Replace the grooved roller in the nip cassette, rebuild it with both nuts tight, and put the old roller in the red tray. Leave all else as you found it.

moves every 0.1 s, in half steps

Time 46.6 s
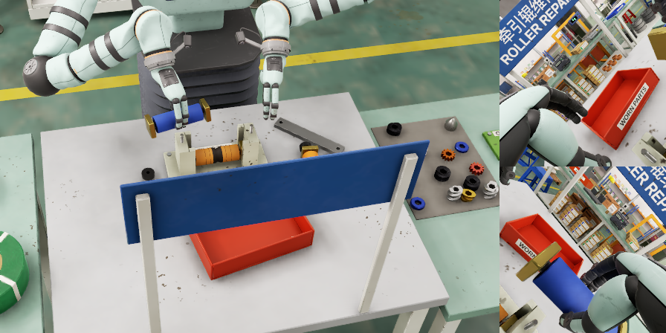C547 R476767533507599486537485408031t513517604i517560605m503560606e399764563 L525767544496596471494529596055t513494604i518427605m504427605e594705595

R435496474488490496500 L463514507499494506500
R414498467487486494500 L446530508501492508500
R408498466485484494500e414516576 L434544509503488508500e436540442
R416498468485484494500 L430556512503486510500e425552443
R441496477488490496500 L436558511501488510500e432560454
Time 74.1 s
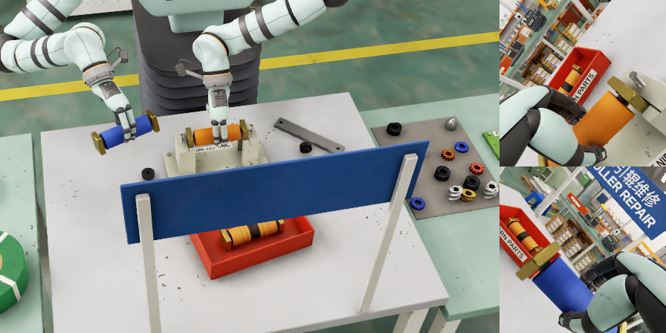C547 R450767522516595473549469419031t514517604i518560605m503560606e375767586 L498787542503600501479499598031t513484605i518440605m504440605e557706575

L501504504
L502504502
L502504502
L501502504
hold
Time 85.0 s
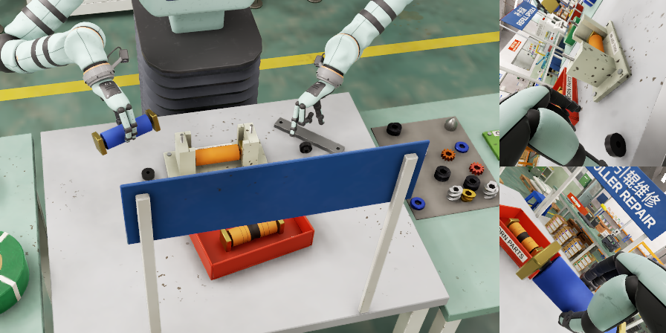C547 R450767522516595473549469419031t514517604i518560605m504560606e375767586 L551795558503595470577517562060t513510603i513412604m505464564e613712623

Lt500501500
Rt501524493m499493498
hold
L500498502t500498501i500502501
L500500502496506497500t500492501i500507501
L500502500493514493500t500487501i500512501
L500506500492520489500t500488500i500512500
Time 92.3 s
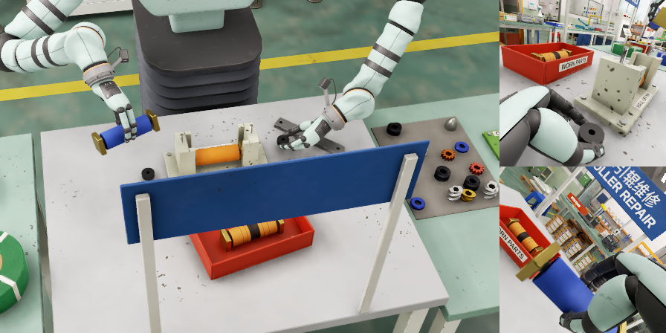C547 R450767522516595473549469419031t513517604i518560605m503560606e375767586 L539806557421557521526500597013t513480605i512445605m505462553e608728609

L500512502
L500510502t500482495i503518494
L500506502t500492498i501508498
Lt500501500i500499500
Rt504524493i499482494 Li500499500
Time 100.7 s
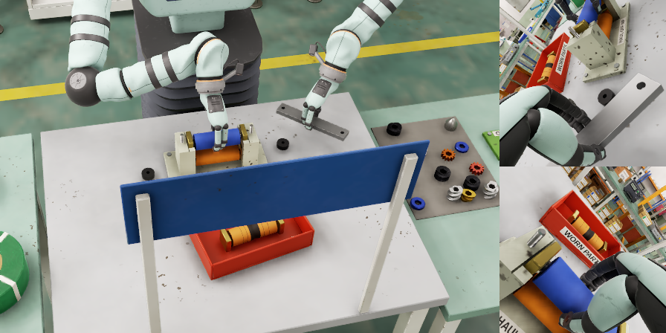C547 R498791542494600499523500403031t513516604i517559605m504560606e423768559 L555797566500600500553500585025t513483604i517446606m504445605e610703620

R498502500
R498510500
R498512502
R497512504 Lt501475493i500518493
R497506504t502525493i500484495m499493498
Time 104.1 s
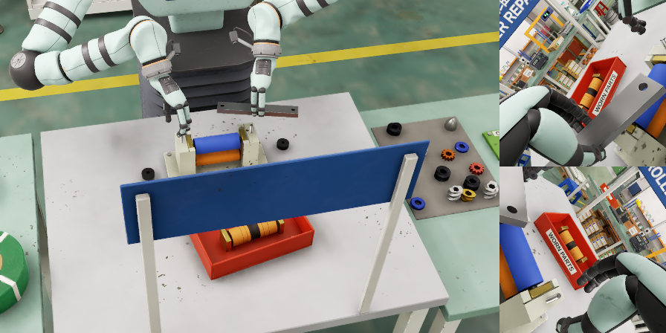C547 R474776538498599484560488421046t513510604i518569605m503569605e393762566 L520774551500599484505516599025t513483604i518446606m503445605e584694591

R474500496496486501500 L473496490490490501500
R472508496494484501500 L458498482490484501500
R460520496492476499500 L437498473493478503500
R454532495490468499500 L430496470503478505500
R456544496488466500500 L439496475515480506500
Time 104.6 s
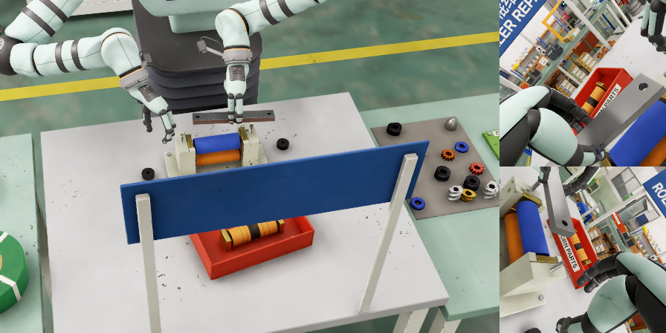C547 R464782536503597477577483438046t513510604i518569605m503569605e378762578 L505775544501598482487518598025t513483605i518446606m503445605e566695581

R462552497490466501500 L453496479525484508500e453494487
R470556498490466501500 L464500481529486510500
R478550499490472499500 L476506486521490509500
R486534498492480499500 L491514495510496503500
R494520501496488499500 L500516500
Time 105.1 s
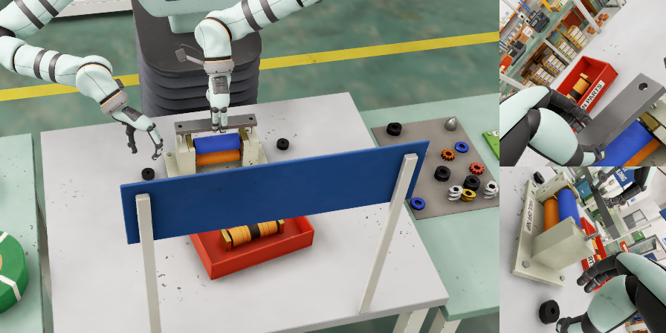C547 R457795534510595470590479461046t513510604i518569605m503569605e368762591 L497778541497600501477499597025t513483604i518446606m503445605e558697578

R498506502 L502506502
R500498502500498500500
hold
hold
hold
R504498503
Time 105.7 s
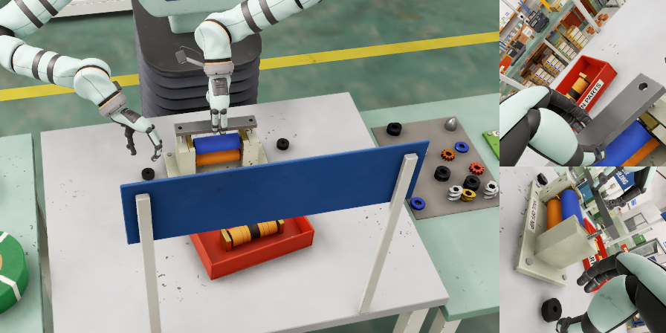C547 R457796534510595470590478462046t513510604i518569605m503569605e367761591 L497778541497600500478499597025t513483604i518446606m503445605e557697577

R506498503 L506496503
hold
R503496505 L504496503
hold
hold
L502500502498498500500
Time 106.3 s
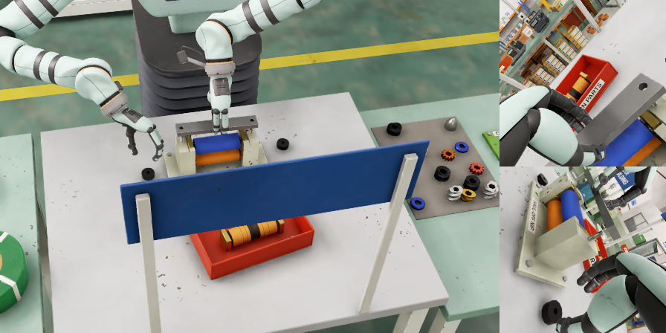C547 R457796535510595470590478462046t513510604i518569605m503569605e368762591 L498778541497600500478499597025t513483604i518446606m503445605e558697577

L502504502498496498500
L501506504498498498500
L501508504
L501510504
L502510502
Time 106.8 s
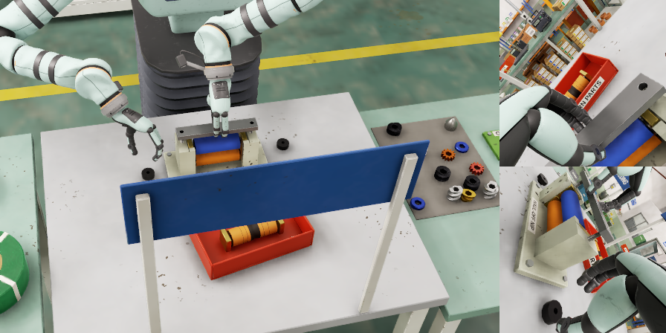C547 R457796535510595470590478462046t513510604i518569605m503569605e368762591 L498781541498600499476501597025t513483604i518446606m503445605e556699577

L502514502
L502520502
L502516502
L502510502
L500504502
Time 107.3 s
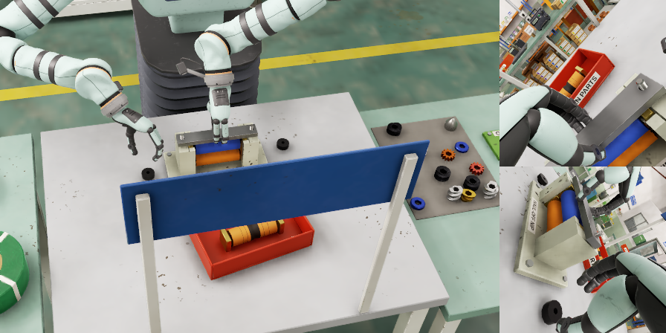C547 R457796535510595470590478462046t513510604i518569605m503569605e368762591 L498786541498600499476500597025t513483604i518446606m503445605e556703575

hold
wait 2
Lt502487497i499509497m500504498
Lt500499500i500501500m500501500
Lt500501500i500499500m500499500
Lt500501500i500498500m500498500
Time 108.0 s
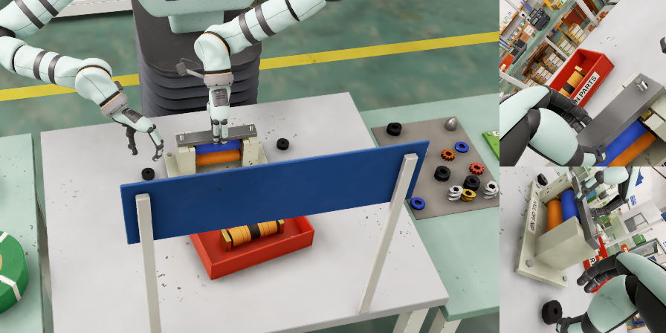C547 R457796535510595470590478462046t513510604i518569605m503569605e368762591 L498786541498600499476501597028t513485605i518445606m503444605e556703575

Lt500501500i500498500m500497500
Lt500502500i500497500m500497500
Lt500506499i500490499m500492500
Lt500509499i500486499m500487500
Lt500506500
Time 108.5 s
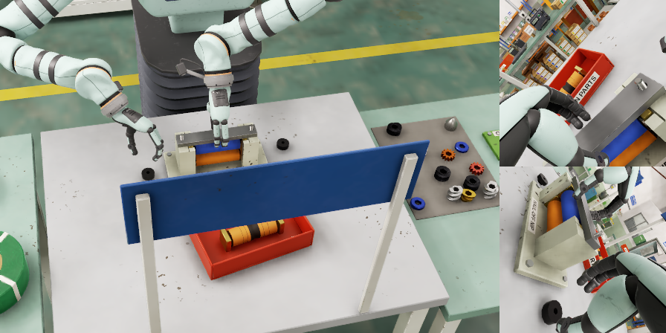C547 R457796535510595470590478462046t513510604i518569605m503569605e368762591 L498786541498600499476501597046t513492604i518433605m503433605e556703575

Lt500502500
Li499498500
hold
L501492504t500495500i499503500m500501500
L501480504t501489500i500507500m500504500
L511470508498504498500t500495500i500502500m500501500
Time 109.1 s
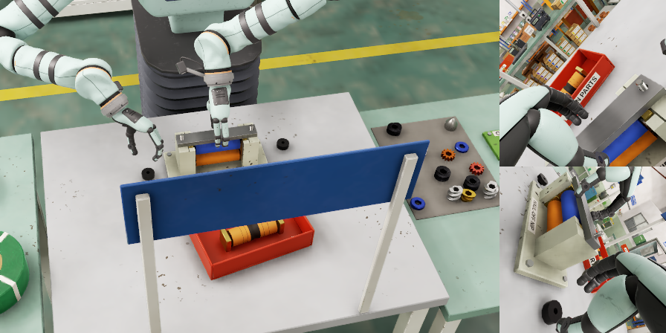C547 R457796535510595470590478462046t513510604i518569605m503569605e368762591 L498785541498600499476501597045t513489604i517432605m503430605e556702576

L526468516496512497500t500501500m500501500
L545470525492520497500
L562476533490528497500
L570484536489532494500
L570488536489532494500
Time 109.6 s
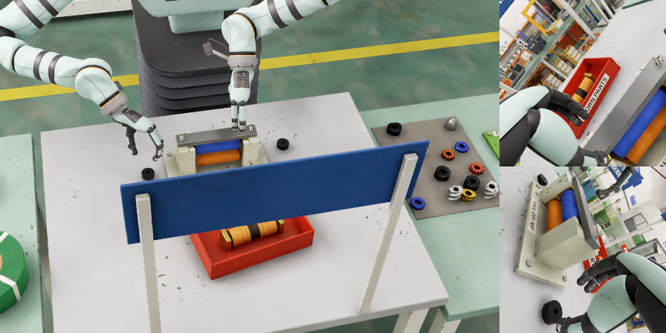C547 R457796535510595470590478463046t513510604i518569605m503569605e368762591 L511778547501600491497509600045t513489604i518432605m503431605e574697583

L560492533491528495500
L545494525493522495500
L532498515494516497500e540502530
L523500507496512497500
L527504510496514497500
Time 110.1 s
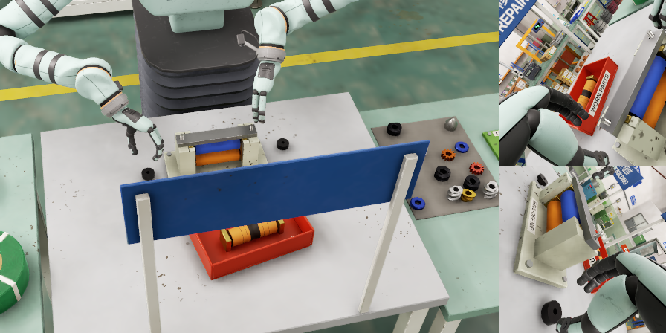C547 R457796535510595470590478462046t513510604i518569605m503569605e368762591 L523777552502599484518516597045t513489604i517432605m503431605e589698593

L540516518492522497500
L547528523488528496500
L548542529489532494500
L544552533489532494500
L536558531489532494500
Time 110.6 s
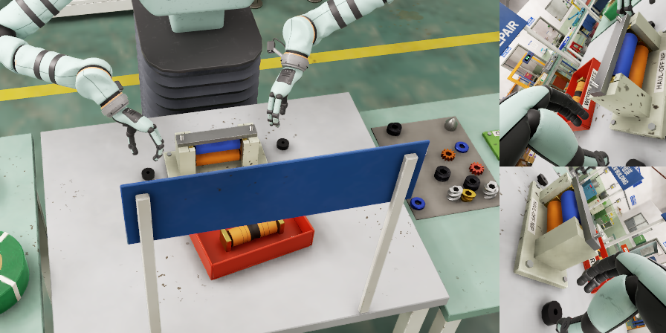C547 R458796535510595470590478462046t513510604i518569605m503569605e368762591 L534787558500597474543523587045t513489604i517432605m503431605e604709606

L525552526490526497500e528538532
L516536518494518497500
L508520511496512497500
hold
hold
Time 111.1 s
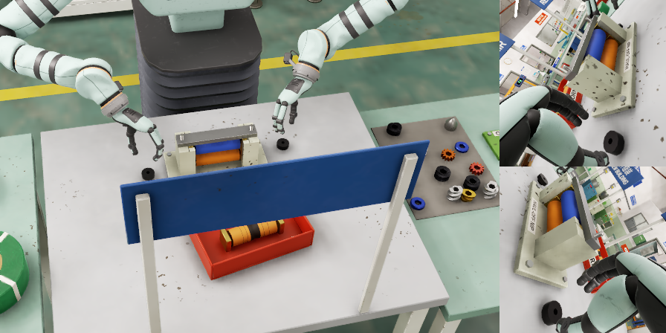C547 R458796535510595470590479462046t513510604i518569605m503569605e368762591 L539796562499595469557526578045t513489604i517432605m503431605e609715612

hold
hold
hold
L498496502
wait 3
R501506496506500503500 L499506496506500501500
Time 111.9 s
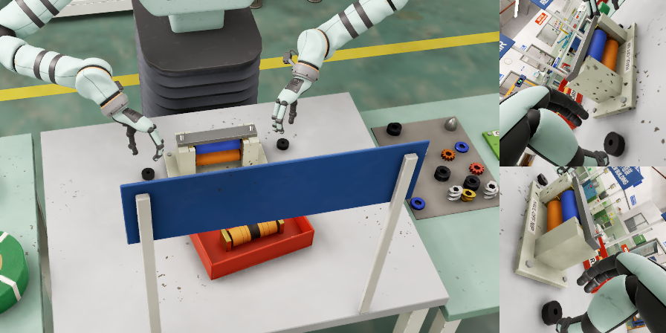C547 R458796535510595470590479462046t513510604i518569605m503569605e368762591 L538796562498595469557526578045t513489604i517432605m503431605e609715611

R504514488513500506500 L497514490514500500500
R505520482521500509500 L498520484522500499500
R505526480527500510500 L499526480529500498500
R505530482529500510500 L498530484531500498500
R504528488527500510500 L499530490529500498500
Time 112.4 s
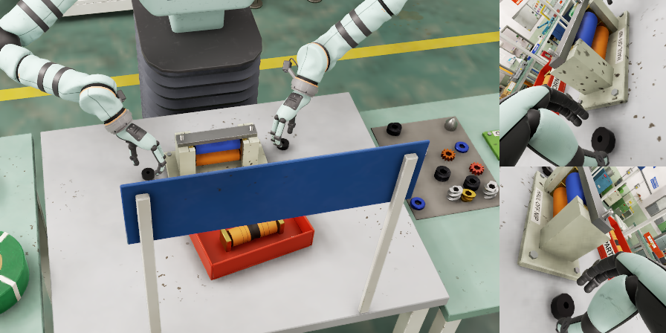C547 R458804531503600491591494460046t513510604i518569605m503569605e373760581 L538803558499600491557508582045t513489604i517432605m503431605e602711602

R503522496517500507500 L499524496518500499500
R502518502508500503500 L500516500508500499500
L499506504
R499500504500500500500 L499500504
hold
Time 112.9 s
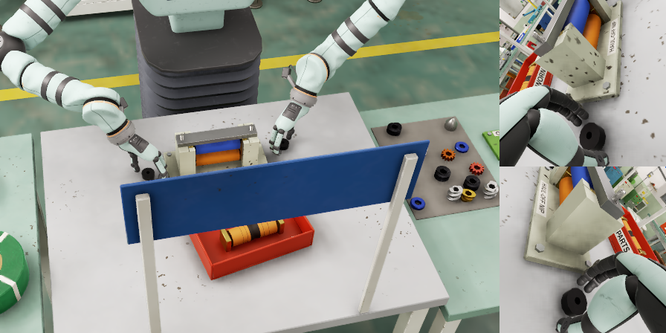C547 R459808530499600500591500460046t513510604i518569605m503569605e376761579 L538808557500600500557500582045t513489604i517432605m503431605e598711597

Rt500503500i500497500m500497500 Lt500497500i500503500m500503500
R500496500t500505500i500495500m500495500 Lt500495500i500505500m500505500
Ri500495500 Li500505500m500505500
Rt500504500i500495500m500495500 Lt500496500i500505500m500505500
Rt500504500i500496500m500495500 Lt500496500i500505500m500505500
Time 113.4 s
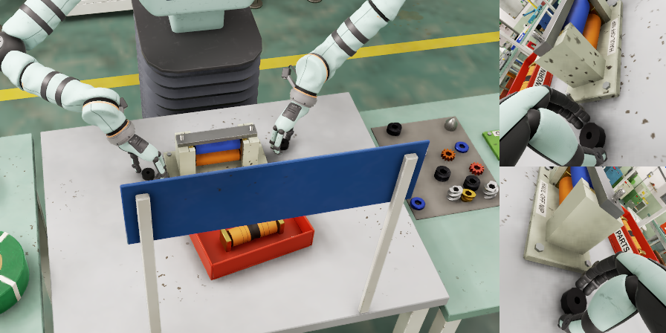C547 R458808530500600500591500459036t513515604i518563605m503564605e376761579 L538808557500600500557500582035t513485604i517437605m503437605e598711597

Rt500504500i500495500m500495500 Li500505500m500505500
Rt500504500i500496500m500495500 Lt500496500i500505500m500505500
Rt500504500i500496500m500495500 Li500505500m500505500
Rt500504500i500496500m500495500 Lt500496500i500505500m500505500
Rt500502500i500498500m500495500 Lt500501500i500499500m500505500
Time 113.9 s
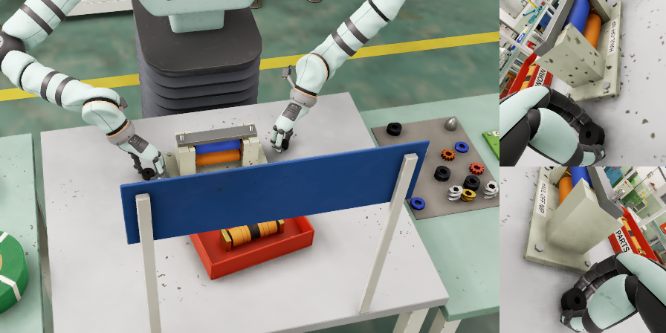C547 R458808530500600500591500459025t513520605i518558605m503556605e376761579 L538808557500600500557500582026t513482604i518443606m503444605e598711597

Rt500499500i500501500m500495500 Lt500499500i500501500m500501500
Rt500508498i500496499m501499499 Lt501491499i500506499m500502499
Rt501517495i500491497m501497498 Lt501484496i500510497m500503498
Rt501517496i500491498 Lt501486497i500508498
Rt501514497 Lt501486496i500509497m500505498
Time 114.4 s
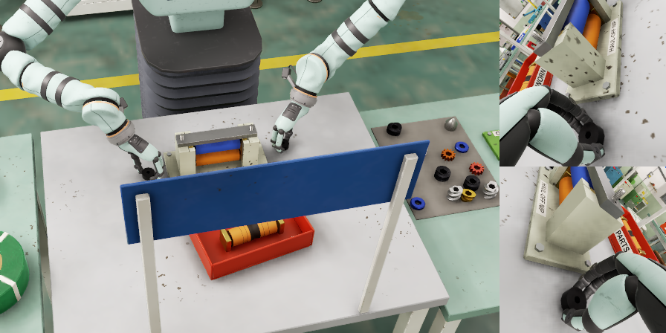C547 R458808530500600500591500459022t513521604i518557605m504555605e376761579 L538808557500600500557500582023t513480604i518445605m503445605e598711597

Rt501514497i499491498m500495499
Ri499490497m500495498 Lt501486496i499510497
Rt501515496
Rm500495498 Lt501485496
Ri500490497
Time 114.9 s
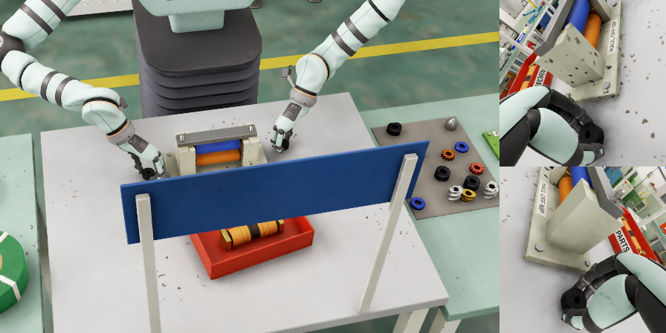C547 R458808530500600500591500459022t513521604i518557605m503555605e376761579 L538808557500600500557500582022t513480604i518445605m503445605e598711597

Rt502516495m500495498 Lt501484496i499510497m501506498
Ri499489497
Rt502517495 Li500511497
Lt501483496
Ri500488497
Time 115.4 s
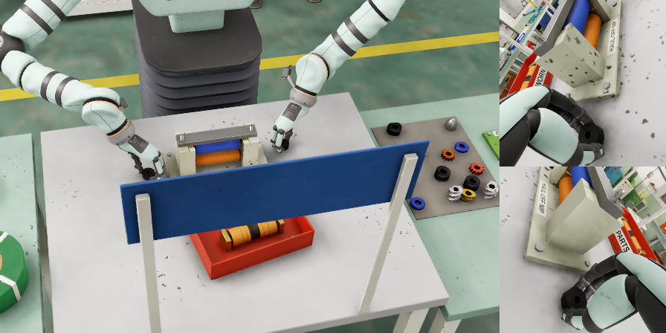C547 R458808530500600500591500459022t513522604i517557605m503555605e376761579 L538808557500600500557500582022t513480604i518445605m504445605e598711597

Rt502518495m500494498 Lt501482495i499511496
Lt502482495
Rt502519494i499487496 Li499512496m500507497
Rm501494498 Lt502481494
R500492502 L500490502
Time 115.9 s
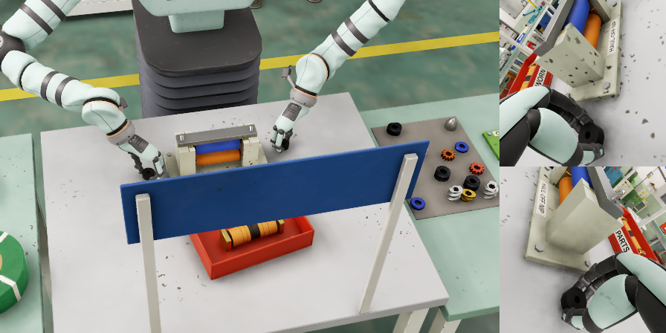C547 R458808530500600500591500459021t513522604i518557605m503555605e376761579 L538808557500600500557500582022t512480604i518445605m503445605e598711597

R500480502 L500480502
R504460503500498500500 L496460499500498500500e488458498
R511438506500496500500 L487436494502496500500
R519420509500494500500 L479418491502494500500
R521408511500492500500 L477406489500492500500
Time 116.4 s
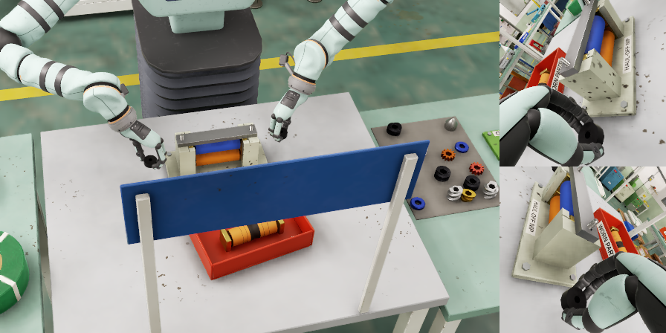C547 R461795531500600499592500462021t513522604i518557605m503555605e376754575 L535795556500600500555500584022t513480604i518445605m503445605e594697598

R523406511502492500500e513460469 L475404488500492500500
R525410512502492500500 L473408488500492500500
R525424512500492500500 L475426488500494500500
R521446509500494500500 L479450489500496500500
R519468507 L481472489500496500500
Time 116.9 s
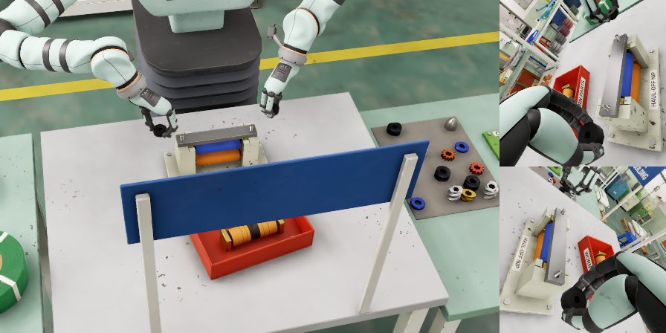C547 R467774533499600500595501468021t513522604i518557605m503555605e379744567 L528774552500600500549500587022t513480604i518445605m503445605e582677602

R519488507500498500500 L483490491
R527502512 L475502488498498500500
R538510518500496500500 L460512480498496500500e463514460
R540514518500496498500 L459514478500496500500t503481494
R532512513500496498500 L466512483500496500500
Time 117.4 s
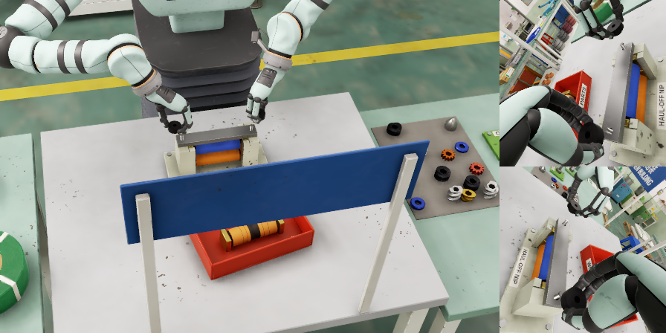C547 R475775536499600500596501471021t513522604i518557605m503555605e385746563 L520775547500600500547499589022t513480604i518445605m503445605e574677595

R521506509 L479506491
R509500507
hold
hold
hold
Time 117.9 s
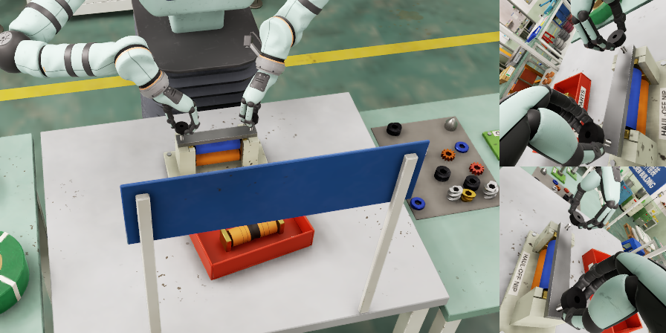C547 R478776537500600500596500472021t513522604i518557605m503555605e387747562 L517776546500600500545500589022t514480604i519445605m503445605e572679593

hold
hold
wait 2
R502504502 L501504506
R502510502498500500500 L501512508500498500500
R500512502 L501514506
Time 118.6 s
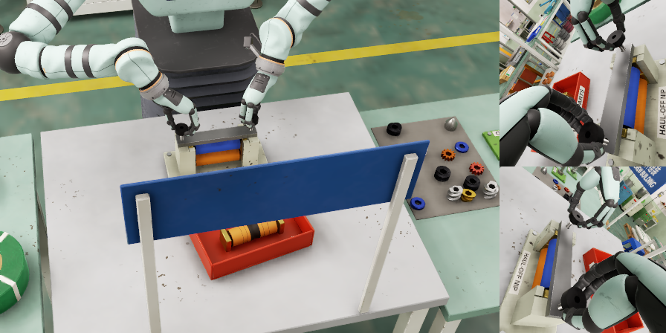C547 R478778537500600500596500472021t513522604i518557605m503555605e387748563 L517778547500600500545500589022t514480604i519445605m503445605e573680592

R500510502 L502514502
R502510502 L502512502
R502510502500508500500 L502508502500508500500
R500504502500544502500e500510502 L500504502500546500500
R499500504500584502500 L499500504500584500500
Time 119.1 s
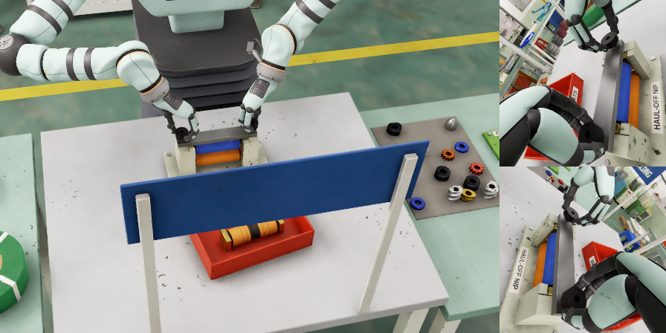C547 R478781537499600500591500458021t513522604i518557605m504555605e387750563 L517781547500600500558500582022t514480604i518445605m503446605e574683591

R499500504500604500500 L501500504500602502500
R500500502500608498500 L501500504500608500500
R500500502498608500500 L501498504500606500500e470518473
R500498502498600500500 L501498504500600500500e490540470
R500498502498560502500 L504500503500562498500
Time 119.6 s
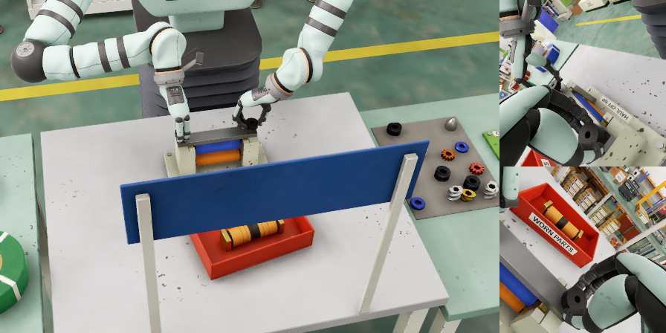C547 R478781537500600500516500401021t513522604i518556605m504554605e400748555 L517781547499600500600501497022t514479604i518445605m503445605e568685587

R500498502498522502500 Lt500481495i498513496
L499498504500502500500
hold
Rt503524492i499484495m500493498 Lt501486496i500510497m501506498
Rt505535483i499476490m500489495 Lt501495499i500504499m500502499
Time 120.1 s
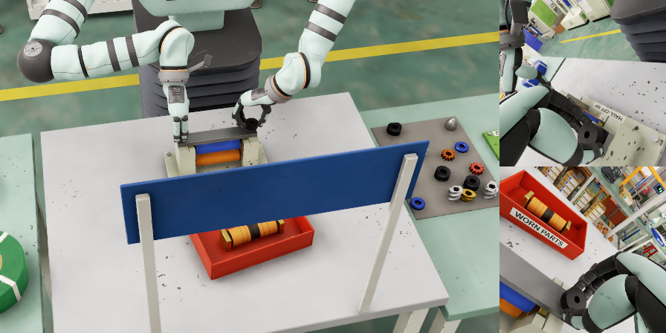C547 R478781537500600499507499400021t513522604i518556605m503554605e402746554 L518781547500600500599500488022t513479604i517444605m503445605e568686586

Rt505538480i499474488m500488494 Lt501500500i501500500m500499500
Rt505540479i500472487m501487494 L502500502t500501500i500499500m500499500
Rt504539480 Lt500502500i500498500m500498500
Ri500472487 Lt500502500i500498500m500498500
Lt500506500i500494500m500494500
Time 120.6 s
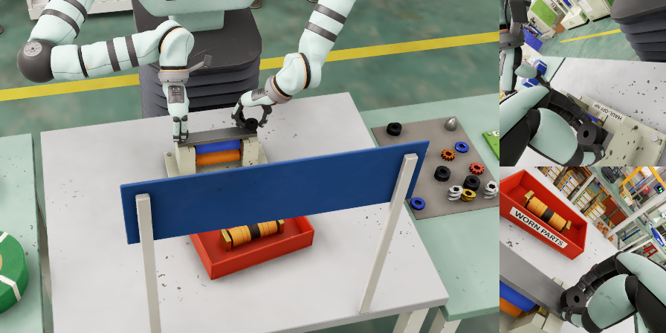C547 R478781537500600499507499400020t515522604i517556605m503553605e402746554 L518781547500600500599500488028t513482604i518441605m503441605e568686586

Lt500509500i500489500m500488500
Li500491500m500491500
Li500495500
hold
hold
L498496500
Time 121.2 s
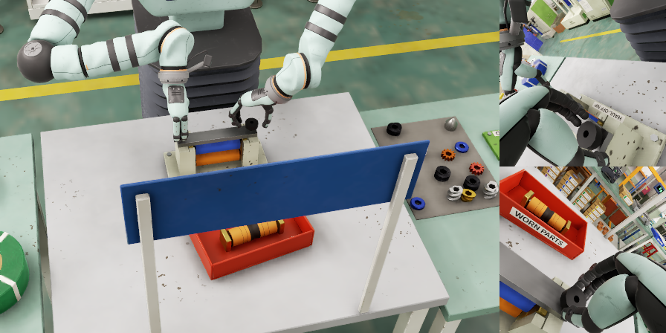C547 R478781537500600499507499400020t514522604i518556605m504553605e402746554 L518781547500600500599500489046t513490604i518431606m503432605e568686586

L485496494500494500500
L472496486500486500500
L470496482500484500500
L470496484500484500500
L471496494498484500500t500496501
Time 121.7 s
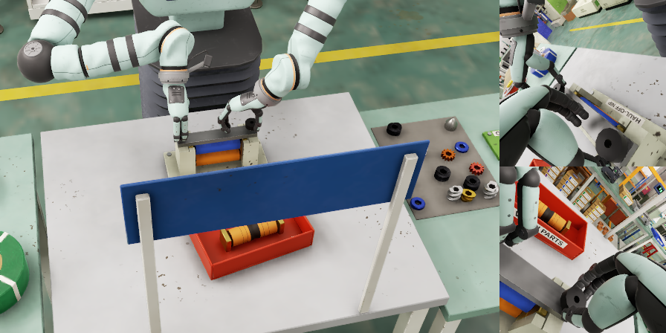C547 R478781537500600499507499400020t514522604i518555605m504553605e402746554 L511781543500600500600500501052t511496604i518431606m503432605e563686584

L471498506498484500500t501493501
L477498521500482500500t504492501
Rt502532487i498479492m500490496 L487498531502482500500t507492501
Rt500511497i499493498m500497499 L503498533500484502500t510496500
R504498501500498500500t500499500i501500500m500501500 L518498529500482502500t510502500
